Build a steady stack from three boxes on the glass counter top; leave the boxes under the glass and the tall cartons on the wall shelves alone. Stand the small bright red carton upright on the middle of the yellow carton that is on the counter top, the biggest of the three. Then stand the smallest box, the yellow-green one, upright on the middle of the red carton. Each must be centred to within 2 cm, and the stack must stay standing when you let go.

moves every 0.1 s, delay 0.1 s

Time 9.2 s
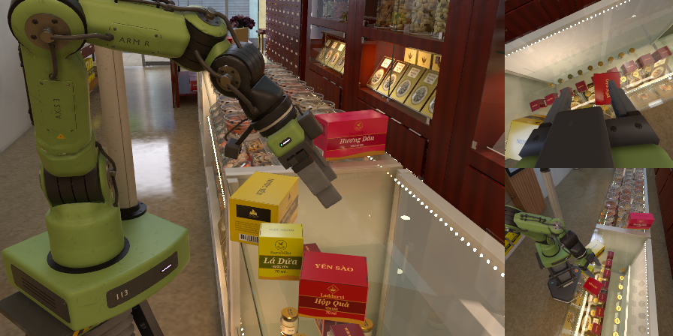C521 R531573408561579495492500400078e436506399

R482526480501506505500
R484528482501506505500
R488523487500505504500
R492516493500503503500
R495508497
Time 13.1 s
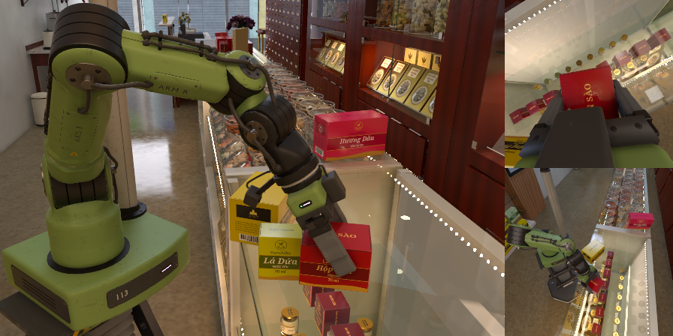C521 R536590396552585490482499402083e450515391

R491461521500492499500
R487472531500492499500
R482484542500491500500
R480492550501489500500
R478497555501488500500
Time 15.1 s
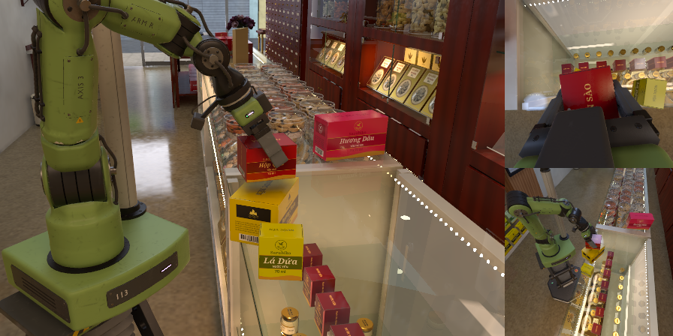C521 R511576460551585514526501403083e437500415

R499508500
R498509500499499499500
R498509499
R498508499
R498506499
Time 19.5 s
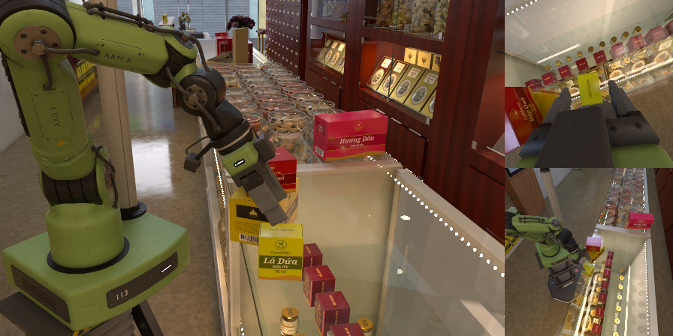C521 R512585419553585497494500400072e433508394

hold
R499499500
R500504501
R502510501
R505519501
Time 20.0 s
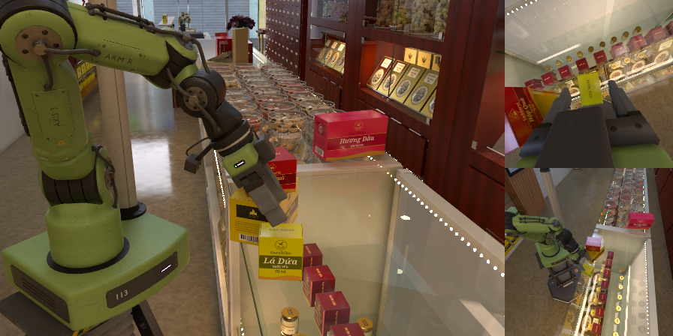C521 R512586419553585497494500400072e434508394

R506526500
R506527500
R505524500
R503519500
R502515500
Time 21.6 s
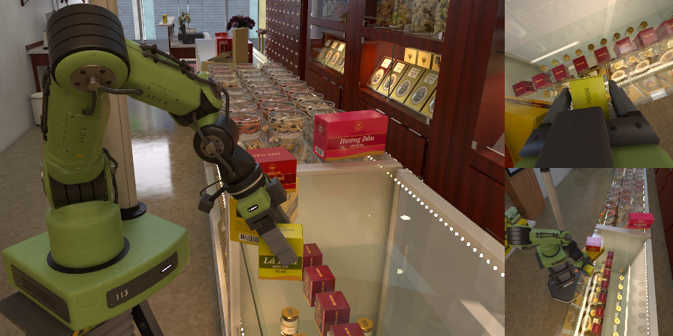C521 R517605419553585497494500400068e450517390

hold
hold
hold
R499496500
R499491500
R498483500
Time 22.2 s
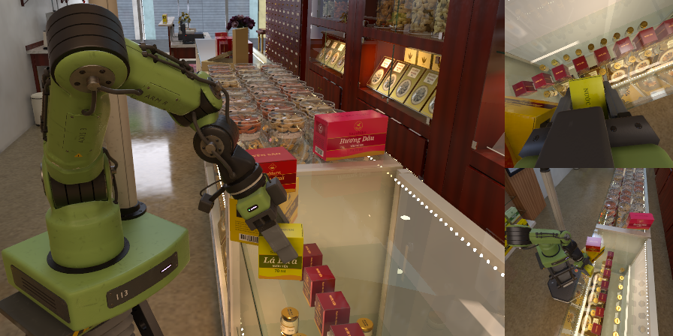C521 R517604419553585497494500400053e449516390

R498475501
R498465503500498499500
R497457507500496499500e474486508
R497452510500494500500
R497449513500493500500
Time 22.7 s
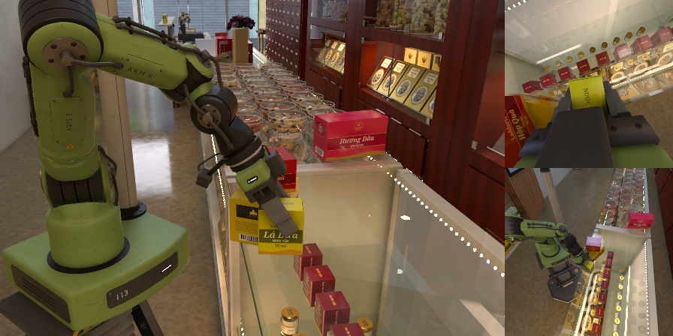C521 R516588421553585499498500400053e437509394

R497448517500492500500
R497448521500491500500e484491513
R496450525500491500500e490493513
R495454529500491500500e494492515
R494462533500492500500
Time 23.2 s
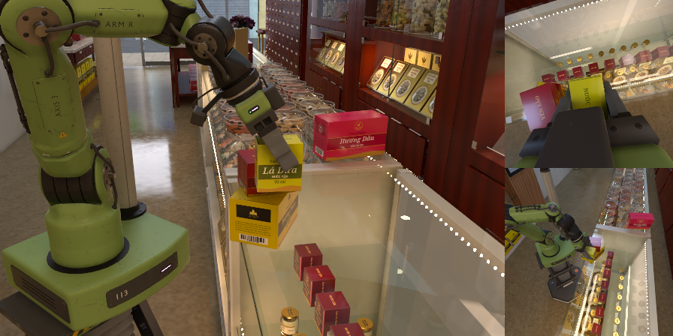C521 R515562431553585507513500401053e429503402

R494472537500493500500
R494484539500493499500
R494495541500494499500
R494502538501495500500
R494505532501496500500
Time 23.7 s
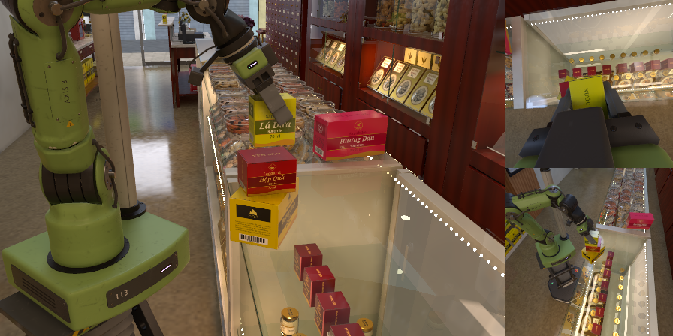C521 R513553449552585512524499403053e430500410

R495506523
R496504515e506499506
R497502508500500500500
R497500503
hold
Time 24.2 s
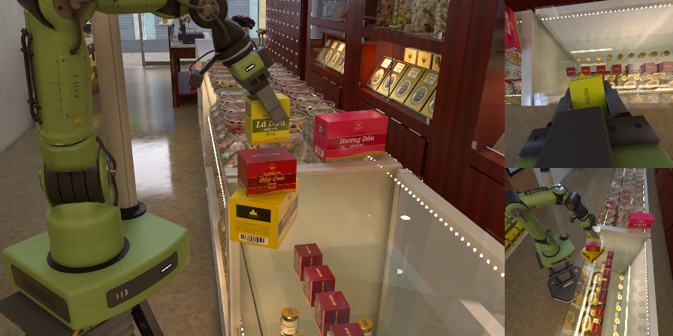C521 R511556461551585514527500404053e433499414

hold
hold
R499503499
R498508499
R498511499
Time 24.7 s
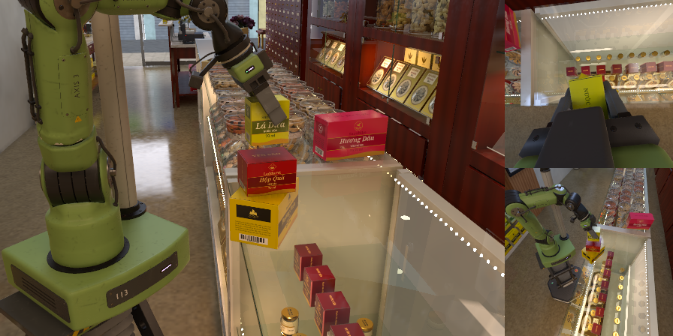C521 R511558461551585514527500404053e433499414

R498512499
R498510499
R498507499
R498504499
R498503500
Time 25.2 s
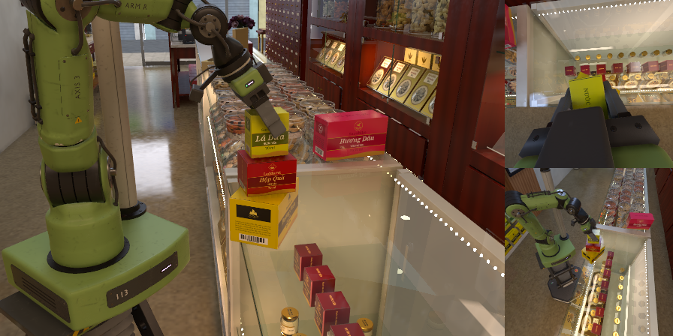C521 R511563461551585514527500404053e434499413

hold
hold
hold
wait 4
R500500499500500500500
R499498500
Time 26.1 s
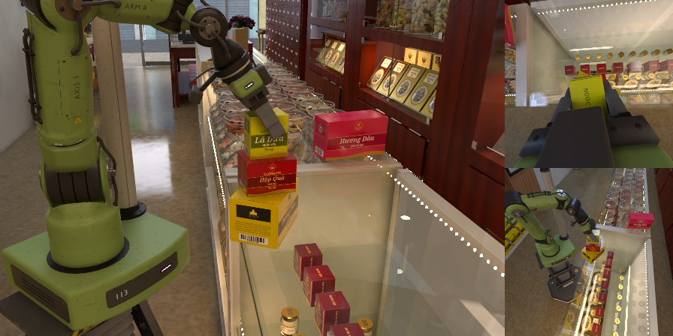C521 R511563461551585514527500404053e434499414

hold
hold
R498499499
R498499499500500500540
hold
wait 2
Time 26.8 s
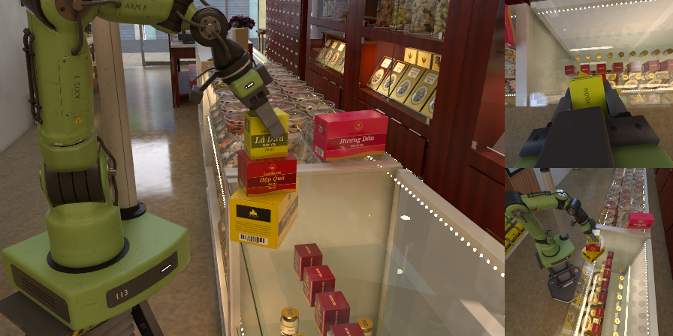C521 R511563461551585514527500404057e434499414

hold
hold
hold
R497497499
R495495498
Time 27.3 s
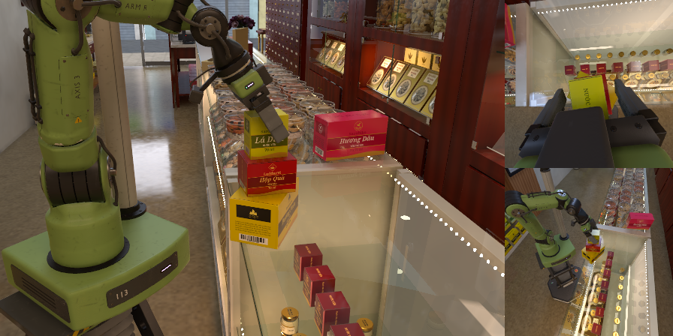C521 R511563461551585514527500404093e434499414

R491490497
R486484496
R480477494
R475472492
R470468491
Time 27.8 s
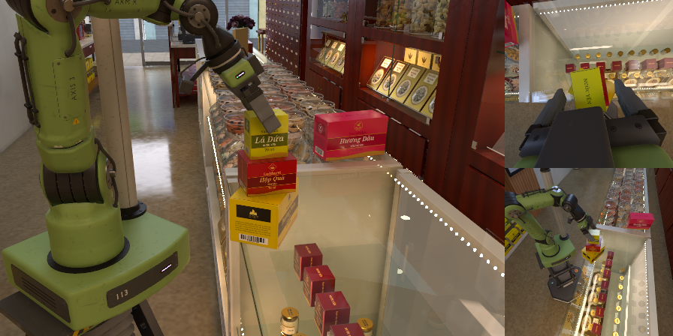C521 R504556459551585514527500404093e428500409

R466466491e482503488
R465469491
R468475491
R474482493
R481488495
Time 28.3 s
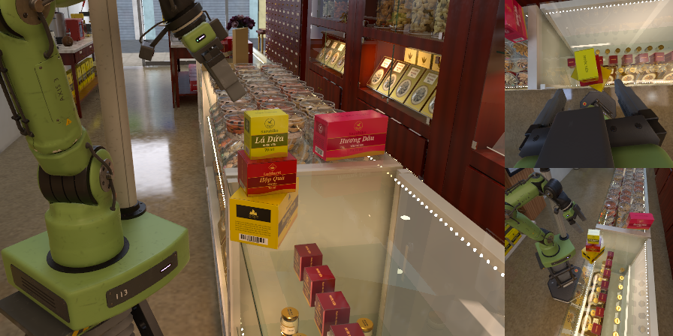C521 R490542454551585515527500404093e421501404

R489494497
hold
R499499500
hold
hold
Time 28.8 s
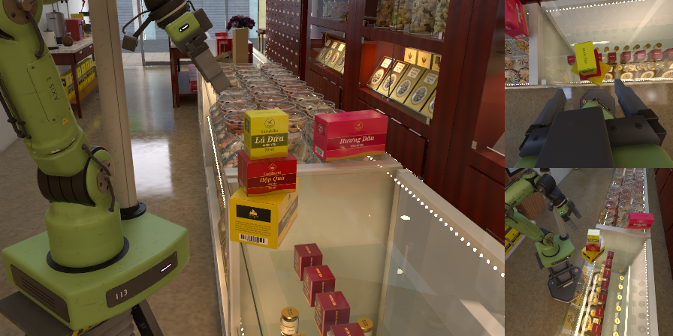C521 R485539453551585514527500404093e417502404

hold
hold
hold
hold
hold
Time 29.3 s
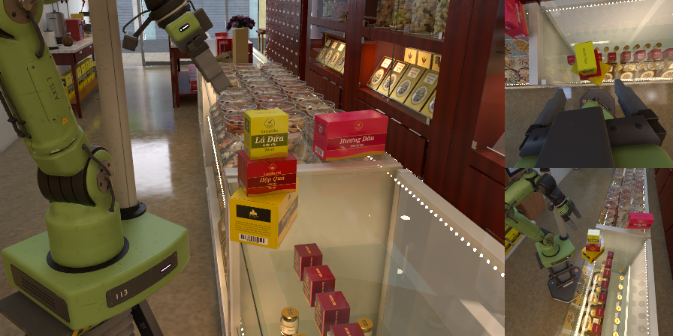C521 R485539453551585514527500404093e417502404

hold
hold
hold
hold
hold
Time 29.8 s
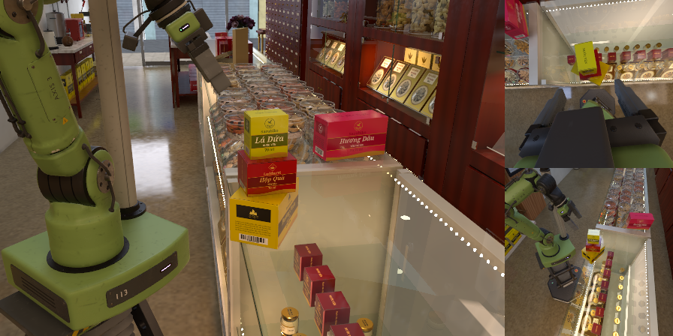C521 R485539453551585514527500404093e417502404

done
